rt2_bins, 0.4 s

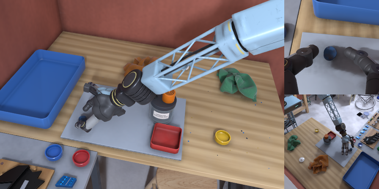R 1023 194 56, 71 -5 -71, 1 -100 9, 51, tips 0 -38 176, 30 125 157, 0 36 178, -30 125 157. Camera 745 750 749, 10 -71 -69, -98 -19 6

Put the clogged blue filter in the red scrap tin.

0 128 128 117 128 128 128 219 128 134 128 128 128 128 128 122 128 128 128 128
